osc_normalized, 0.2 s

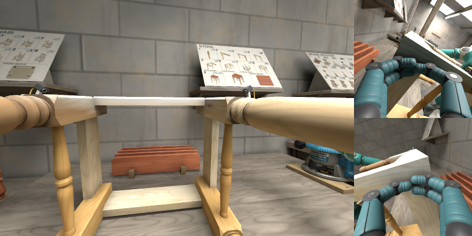R 584 -208 993, 4 100 -1, 98 -4 -18, 0, tips 0 -10 127, 12 5 128, -12 5 128. L 593 198 994, -2 -100 0, -91 2 42, 0, tips 0 8 127, 12 -3 126, -12 -3 129. Base. Head -9 4. Camera 189 -15 1000, 98 -16 -8, -16 -99 0

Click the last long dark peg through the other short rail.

[-0.002, 0.024, 0.000, 0.000, 0.000, 0.000, 1.00, 0.000, 0.000, 0.000, 0.000, 0.000, 0.000, 0.000, 0.000, 0.000, 0.003, -0.024, 0.004, 0.000, 0.000, 0.000, 1.00, 0.000, 0.000, 0.000, 0.000, 0.000, 0.000, 0.000, 0.000, 0.000, 0.000, 0.000, 0.000, 0.000, 0.000]
